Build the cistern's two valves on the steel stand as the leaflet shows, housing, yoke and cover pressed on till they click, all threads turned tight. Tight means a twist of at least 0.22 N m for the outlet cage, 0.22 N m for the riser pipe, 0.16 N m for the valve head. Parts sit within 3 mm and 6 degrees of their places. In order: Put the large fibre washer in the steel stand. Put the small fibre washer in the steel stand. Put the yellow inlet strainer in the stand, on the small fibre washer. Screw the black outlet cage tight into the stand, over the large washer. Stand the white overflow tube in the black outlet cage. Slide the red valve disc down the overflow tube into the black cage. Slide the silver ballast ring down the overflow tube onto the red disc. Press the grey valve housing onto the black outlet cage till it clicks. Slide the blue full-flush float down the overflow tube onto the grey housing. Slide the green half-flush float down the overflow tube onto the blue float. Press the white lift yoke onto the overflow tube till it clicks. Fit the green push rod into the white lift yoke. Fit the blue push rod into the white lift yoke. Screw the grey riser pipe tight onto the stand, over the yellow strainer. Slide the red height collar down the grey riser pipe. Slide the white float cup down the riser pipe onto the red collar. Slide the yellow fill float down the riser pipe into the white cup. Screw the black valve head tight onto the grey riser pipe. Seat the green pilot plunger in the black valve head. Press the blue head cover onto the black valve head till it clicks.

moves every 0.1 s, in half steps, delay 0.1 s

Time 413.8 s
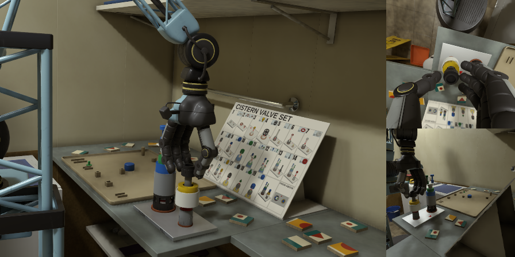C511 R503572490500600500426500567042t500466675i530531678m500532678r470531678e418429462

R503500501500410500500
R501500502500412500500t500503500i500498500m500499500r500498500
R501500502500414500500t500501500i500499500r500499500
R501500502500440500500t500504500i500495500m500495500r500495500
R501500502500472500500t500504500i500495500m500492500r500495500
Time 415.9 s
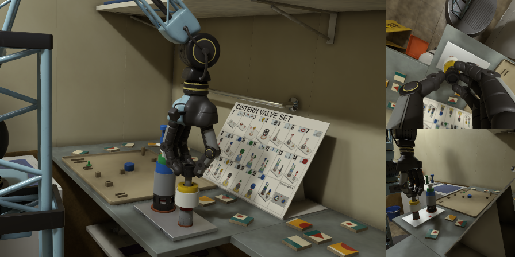C511 R503572490500600500421500561031t500476675i530516676m500530678r470515676e418429462

R496500500500590500500
R496500502500592500500t500508497m500491498r500501500
R496500502500592500500i500501500
R496500502497590499500t500508498i500501501
R497500503497590499500
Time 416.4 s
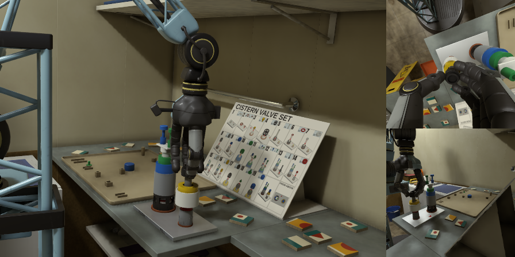C511 R503572489500600501489499599031t500476675i530515676m500530678r470515676e417429464

R497500503500590500500t500509497
R499500503500590500500
R499500503500590500500t500508497m500492498
R499500503500590500500t500507498
R499500503500590500500r500501501
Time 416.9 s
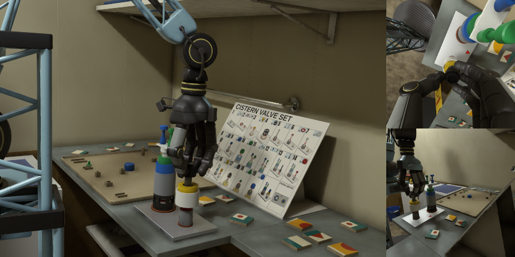C511 R502572490500600500563500578031t500476676i530516677m500530678r470515676e416429467

R500500504499592498500
R500500504499594498500i500501500m500493498
R501500502500594500500t500507498
R501500502500594500500t500506498e492506532
R502500504500596500500
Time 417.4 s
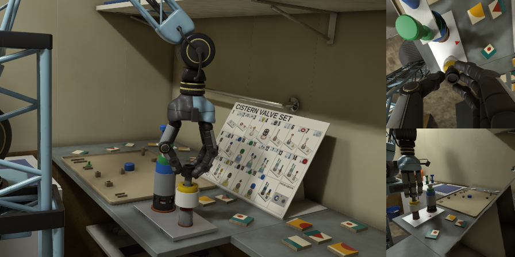C511 R502572490500600500600500507031t500476676i530517677m500530678r470516677e414430471

R502500504499598498500
R503500501500598500500t500507498
R503500501500598500500
R503500501500600500500i500499500
R503500501499598498500m500493499
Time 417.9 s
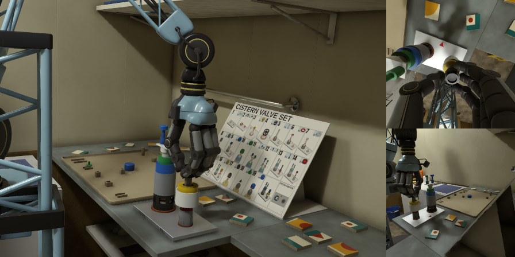C511 R502572491500600500577500436031t500475676i530517677m500530678r470516677e411432480

R503500501500566500500
R502500499500528500500
Rt500506498m500492498
Ri500501500m500493498
Rt500505498
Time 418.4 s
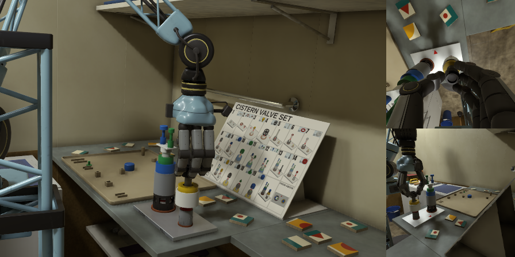C511 R502572491500600500530500405031t500475676i530516677m500530679r470516677e409434487

Rt500503499m500497499
Rt500501500i500499500m500499500
Rt500500499i500499500m500501500r500501500
Rt500499500i500501500m500501500
R500500500m500501500r500502500
Rt500499500i500503500m500502500r500502500
Rt500496500i500505500m500505500r500505500
Rt500493500i500511501m500506500r500511501
